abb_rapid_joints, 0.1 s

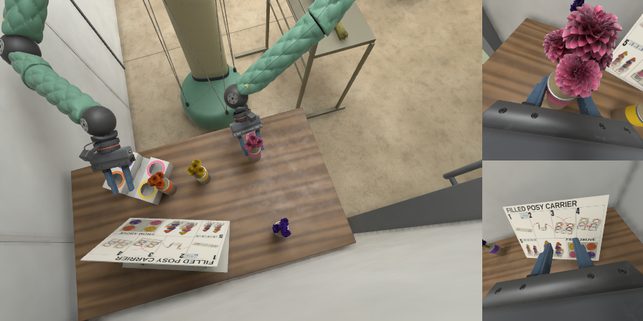R joints 50 35 -58 96 -162 60 52, 970 -152 321, 81 8 -57, 10 -99 0, 39. L joints 76 43 -117 104 7 -68 -65, 824 259 146, 78 21 -58, 26 -97 0, 53. Torso joints 938. Base. Camera 1168 248 1059, -32 -4 -95, 9 99 -7
T_ROB_R: MoveAbsJ [50.4,34.6,-57.5,95.6,-162.0,59.9,51.6], vmax, fine, tool0;
T_ROB_R: g_MoveTo 39.0;
T_ROB_L: MoveAbsJ [76.1,43.4,-117.2,103.7,7.1,-67.9,-65.2], vmax, fine, tool0;
T_ROB_L: g_MoveTo 52.9;
Set_torso [938.4];
Set_base [0.0,0.0,0.0];

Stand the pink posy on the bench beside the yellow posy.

T_ROB_L: MoveAbsJ [77.0,41.4,-118.3,105.6,5.1,-65.1,-67.5], vmax, fine, tool0;
T_ROB_L: g_MoveTo 43.7;
Set_base [0.1,0.0,0.0];
